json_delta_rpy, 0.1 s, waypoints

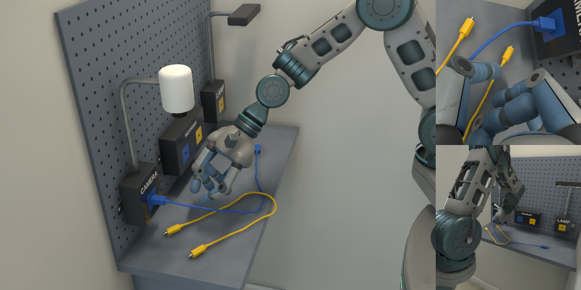R 594 24 897, 45 54 -71, 77 -63 0, 25, tips 0 -25 157, -14 0 131, 0 20 157, 23 0 97. Base. Camera 208 717 1464, 38 -78 -50, -91 -40 -7

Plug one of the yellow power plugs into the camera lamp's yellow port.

{"arm": {"position": {"x": 6.0, "y": -9.6, "z": -10.2}, "rotation": {"roll": 0.1, "pitch": 0.0, "yaw": 5.6}, "thumb": {"thumb_x": 0.0, "thumb_y": -0.9, "thumb_z": -0.6}, "index": {"index_x": -2.1, "index_y": 0.0, "index_z": -2.1}, "middle": {"middle_x": 0.0, "middle_y": 0.1, "middle_z": 0.0}, "ring": {"ring_x": 0.5, "ring_y": 0.0, "ring_z": 1.7}}}
